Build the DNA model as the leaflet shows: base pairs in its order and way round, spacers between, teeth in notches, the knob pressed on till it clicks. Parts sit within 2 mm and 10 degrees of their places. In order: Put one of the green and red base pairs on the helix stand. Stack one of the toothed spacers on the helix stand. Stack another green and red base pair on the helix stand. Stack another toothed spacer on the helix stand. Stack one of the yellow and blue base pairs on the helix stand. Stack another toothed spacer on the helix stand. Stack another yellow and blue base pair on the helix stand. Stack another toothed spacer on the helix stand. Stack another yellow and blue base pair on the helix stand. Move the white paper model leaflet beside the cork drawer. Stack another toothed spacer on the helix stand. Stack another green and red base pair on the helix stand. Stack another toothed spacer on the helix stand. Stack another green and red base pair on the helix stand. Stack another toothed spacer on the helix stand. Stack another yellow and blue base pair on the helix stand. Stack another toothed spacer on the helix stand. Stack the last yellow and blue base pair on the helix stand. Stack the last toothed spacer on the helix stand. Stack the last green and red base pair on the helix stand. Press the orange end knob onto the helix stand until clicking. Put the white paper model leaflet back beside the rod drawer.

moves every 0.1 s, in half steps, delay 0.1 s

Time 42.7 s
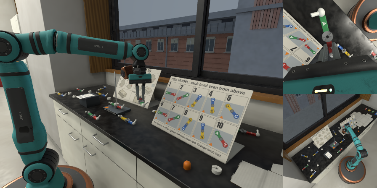C517 R492561450505598483403501475015

R413428618501424502500
R414428619500422502500
R412430618502422502500
R412432618502422500500
R411432620502422500500
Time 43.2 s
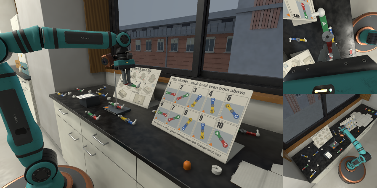C517 R473546476514598488433500426015

R410434620502422500500
R410438620501424503500
R412444619501438503500
R416452615502452501500
R427468601502472501500
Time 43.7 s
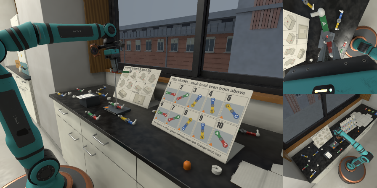C517 R456534499518598495475500403015

R440484583501484501500
R460504554
R477514531
hold
R497506503
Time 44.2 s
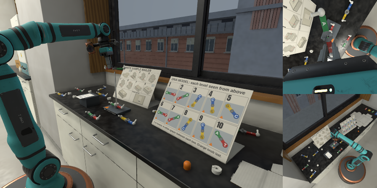C517 R446533513517598497485500401015

hold
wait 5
R500498497
hold
hold
hold
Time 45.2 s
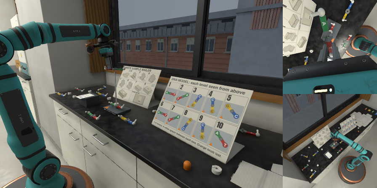C517 R446534513517598497485500401015

R497506497500502500500
R496514496
R496522496
R497528497
R499542499
R499562499
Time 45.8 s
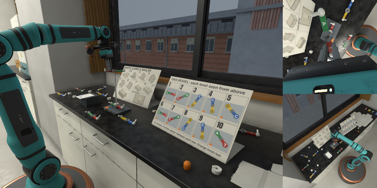C517 R446537513517598497484500401015

R499586499
R499604499
R499616499
R499620499
R499620499
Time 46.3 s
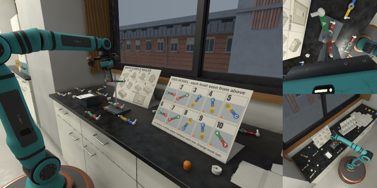C517 R446559513517598497484500401015

R499618499
R499610499
R500600497
R500580497
R500562497
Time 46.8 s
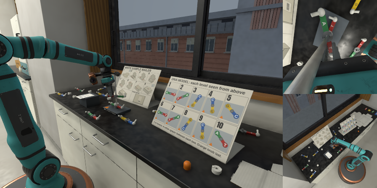C517 R446582513517598497484500401015

R499540499
R500526500
hold
hold
hold
